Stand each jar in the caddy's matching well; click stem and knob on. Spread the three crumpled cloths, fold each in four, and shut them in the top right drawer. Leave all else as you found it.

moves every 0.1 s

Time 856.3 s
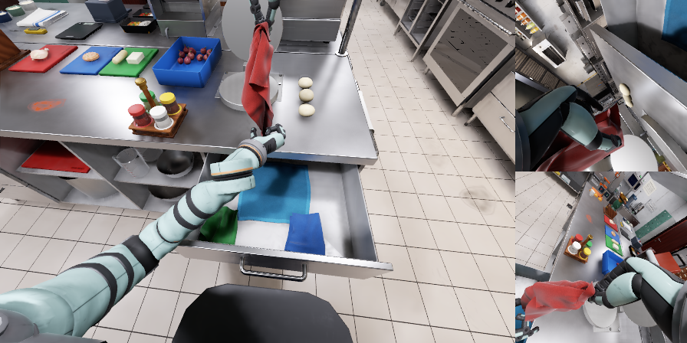C555 R501537356500600499418500557000t513530606i516541605m504532602e559494282 L504591346483525595402503482033t513492604i513429605m505463562e432615272 E506546

hold
Li500505500
Lt500496500i500505500
Lt500496500i500505500
Lt500496500i500505500
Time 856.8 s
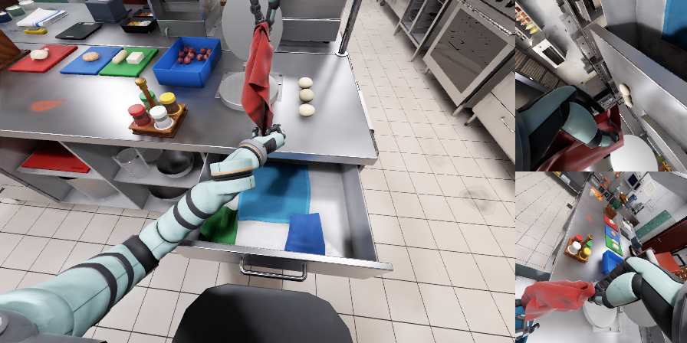C555 R501537356500600499418500557000t513530606i516541605m504532602e559494282 L504591346483525595402503482023t513486604i513436605m505463562e432615272 E506546

Lt500496500i500505500
Lt500496500i500505500
Lt500496500i500505500
Lt500496500i500505500
Lt500496500i500505500
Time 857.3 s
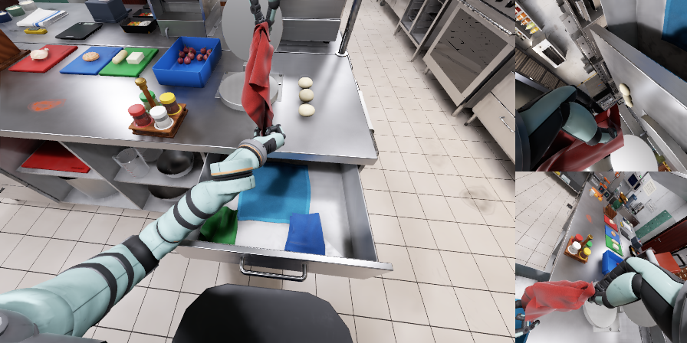C555 R501537356500600499418500557000t513530606i516541605m504532602e559494282 L504591346483525595402503482013t513479604i513444605m506463562e432615272 E506546

Lt499496500i500505500
Lt499496500i500505500
Lt500496500i501505500
Lt500495500i501505500
Lt500495500i500505500
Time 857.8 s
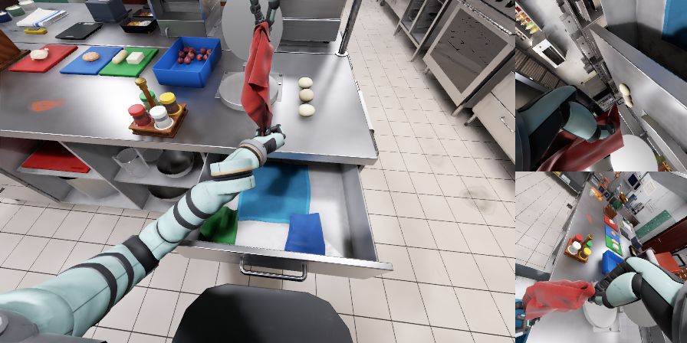C555 R501537356500600499418500557000t513530606i516541605m504532602e559494282 L504591346483525595402503482004t513474605i514451606m506463562e432615272 E506546

Lt500495500i500505500
Lt500495500i501506499
Lt500495500i501506499
Lt500495500i501506499
Lt500493499
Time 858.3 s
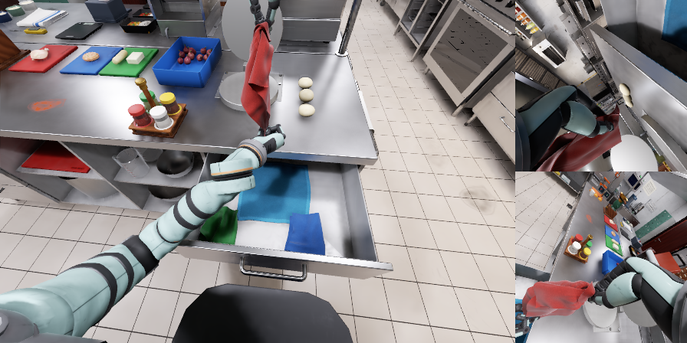C555 R501537356500600499418500557000t513530606i516541605m504532602e559494282 L504591346483525595402503482000t513469605i514455606m506463562e432615272 E506546

Lt500492499i501506498
Lt500492498i501506498
Lt501488496i502511496m500500498
Lt501485495i502513495m500500497
Li502513495
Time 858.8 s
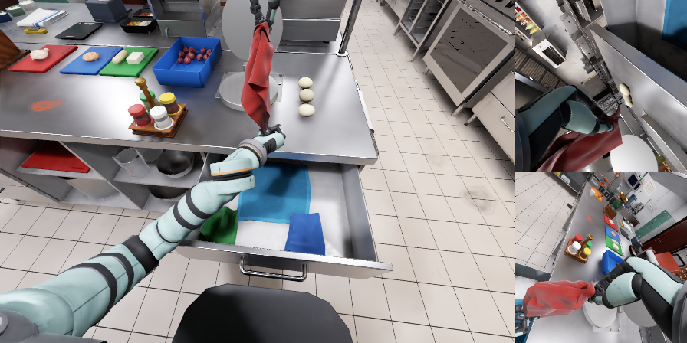C555 R501537356500600499418500557000t513530606i516541605m504532602e559494282 L504591346483525595402503482000t513469606i514457605m506463561e432615272 E506546

Lm500500497
hold
Lm500500497
hold
Lm500500497
hold
Lm500500498
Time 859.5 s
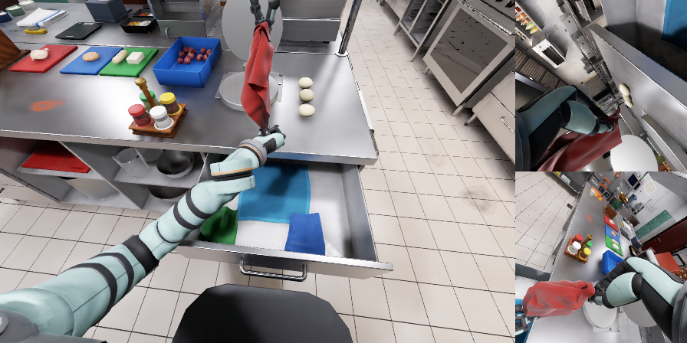C555 R501537356500600499418500557000t513530606i516541605m504532602e559494282 L504591346483525595402503482000t513469606i514457605m506463555e432615272 E506546

Lm500500498
hold
Lm500499498
Lm500499499
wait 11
R502499498 L499497499498500500500
R504500497 L499495498497501500500
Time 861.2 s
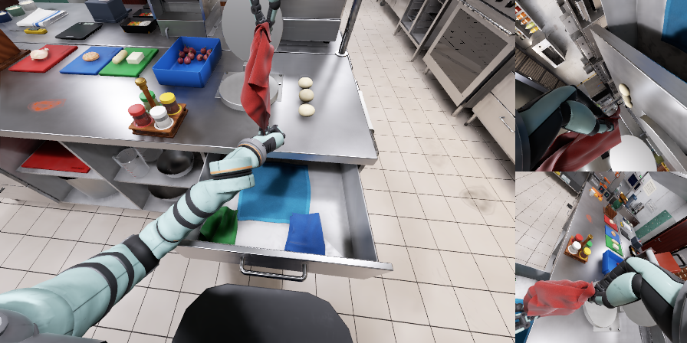C555 R502538356500600499418500557000t513530606i516541605m504532602e559494281 L503590346484527595402503482000t513469606i514457605m506462553e432615273 E506546

R507501495 L498491497495502499500
R511501494 L496488496492503499500
R514502494 L495486496489504498500
R516503494 L494485495488505498500
R516504493500499500500 L494484495487505498500
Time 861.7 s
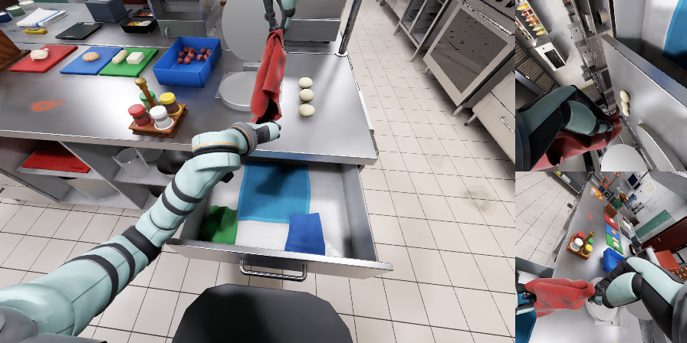C555 R508540353500600500417500556000t513530606i516541605m504532602e565493279 L501585344492544589401503489000t513469606i514457605m506462553e433612277 E506546

R516503493 L493483496487504498500e507490514
R516503493 L494483496488505499500e507489514
R516504492 L494484495487505499500e504487516
R516504492 L494484495487504498500e502486517
R515505493500500500500 L494484496487504498500e501484518
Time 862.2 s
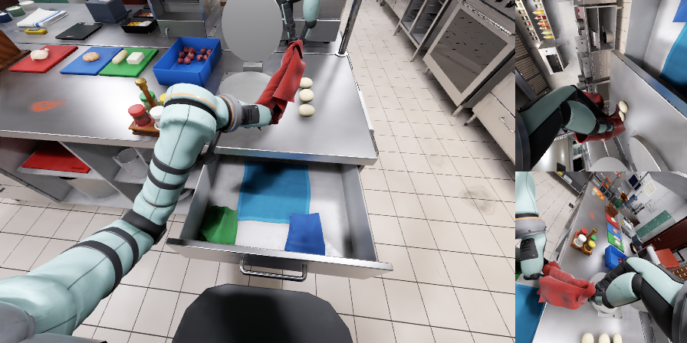C555 R517543350500600500417500556000t513530606i516541605m504532602e574492276 L498577342501565576400505497000t513469606i514457605m506462553e435605286 E506546

R514505493 L494484496487504499500
R514506492 L495485496487503500500
R513507491 L496485496487503500500
R513508491 L496485496486502501500
R512508491 L495485497486502501500
